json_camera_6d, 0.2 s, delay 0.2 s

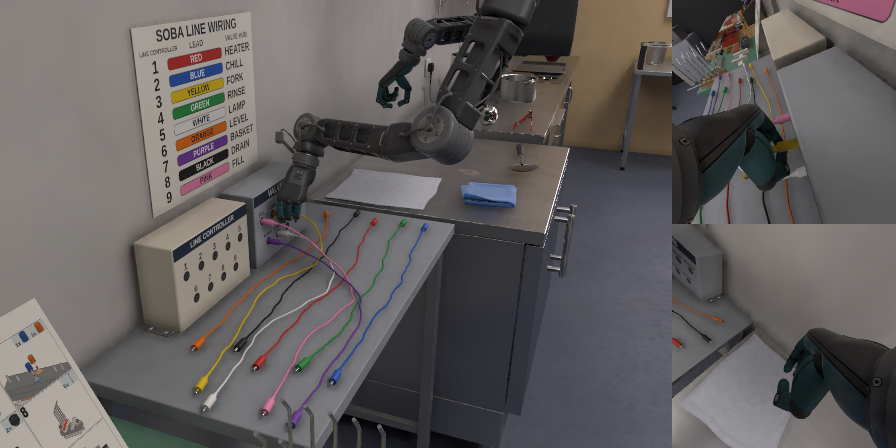R 178 -342 1879, 20 92 33, -95 11 28, 4, tips 17 33 106, 18 61 108, 6 43 74, -10 40 66. L -120 -8 1516, -14 81 57, 25 -53 81, 0, tips 15 -41 106, 19 -50 108, 6 -46 62, -10 -43 56. Base. Camera 672, 0 -92 -39
{"right": {"position": [0.178, -0.342, 1.879], "rotation": [-0.227, 0.368, -0.902, -0.952, 0.110, 0.285], "gripper": 0.004, "thumb": [0.017, 0.033, 0.106], "index": [0.018, 0.061, 0.108], "middle": [0.006, 0.043, 0.074], "ring": [-0.010, 0.040, 0.066]}, "left": {"position": [-0.120, -0.008, 1.516], "rotation": [-0.958, -0.257, 0.125, 0.248, -0.529, 0.812], "gripper": 0.000, "thumb": [0.015, -0.041, 0.106], "index": [0.019, -0.050, 0.108], "middle": [0.006, -0.046, 0.062], "ring": [-0.010, -0.043, 0.056]}, "base": [0.000, 0.000, 0.000]}

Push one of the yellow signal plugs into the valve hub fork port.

{"right": {"position": [0.177, -0.343, 1.880], "rotation": [-0.227, 0.368, -0.902, -0.953, 0.109, 0.284], "gripper": 0.005, "thumb": [0.017, 0.032, 0.107], "index": [0.017, 0.061, 0.108], "middle": [0.006, 0.044, 0.074], "ring": [-0.010, 0.040, 0.066]}, "left": {"position": [-0.122, -0.008, 1.515], "rotation": [-0.958, -0.259, 0.125, 0.249, -0.530, 0.810], "gripper": 0.000, "thumb": [0.019, -0.053, 0.099], "index": [0.022, -0.039, 0.100], "middle": [0.006, -0.046, 0.063], "ring": [-0.010, -0.043, 0.056]}, "base": [0.000, 0.000, 0.000]}
